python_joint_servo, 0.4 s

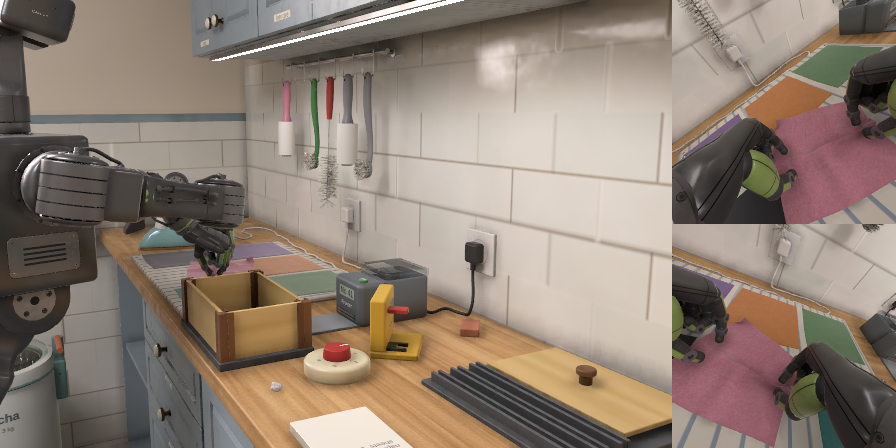R joints 79 -13 -93 74 -138 95 -55, 493 161 27, 13 20 -97, 84 -55 0, 0, tips 16 35 122, 16 58 123, 7 44 68, -10 40 60, -21 40 55. L joints 68 54 -70 77 100 -55 -15, 568 269 28, -12 -20 -97, -83 55 -1, 13, tips 16 -28 123, 16 -69 125, 6 -43 72, -10 -40 64, -21 -39 58. Torso joints 437. Base. Camera -302 -1184 406, 65 74 -17, 75 -66 -1
right.servo_j([1.381, -0.233, -1.629, 1.286, -2.412, 1.661, -0.961])
right.gripper.move(0.000)
right.move_thumb(0.016, 0.035, 0.122)
right.move_index(0.016, 0.058, 0.123)
right.move_middle(0.007, 0.044, 0.068)
right.move_ring(-0.010, 0.040, 0.060)
right.move_little(-0.021, 0.040, 0.055)
left.servo_j([1.185, 0.935, -1.219, 1.340, 1.738, -0.967, -0.269])
left.gripper.move(0.013)
left.move_thumb(0.016, -0.028, 0.123)
left.move_index(0.016, -0.069, 0.125)
left.move_middle(0.006, -0.043, 0.072)
left.move_ring(-0.010, -0.040, 0.064)
left.move_little(-0.021, -0.039, 0.058)
torso.move(0.437)
base.move(0.000, 0.000, 0.000)

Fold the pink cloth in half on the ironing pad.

right.servo_j([1.380, -0.236, -1.631, 1.283, -2.411, 1.662, -0.961])
right.move_thumb(0.016, 0.036, 0.122)
right.move_index(0.016, 0.058, 0.124)
right.move_middle(0.007, 0.045, 0.064)
right.move_ring(-0.010, 0.041, 0.058)
right.move_little(-0.021, 0.041, 0.052)
left.servo_j([1.180, 0.938, -1.220, 1.340, 1.740, -0.966, -0.274])
left.gripper.move(0.037)
left.move_thumb(0.014, -0.007, 0.125)
left.move_index(0.014, -0.076, 0.126)
left.move_middle(0.006, -0.043, 0.074)
left.move_ring(-0.010, -0.040, 0.066)
left.move_little(-0.021, -0.039, 0.059)
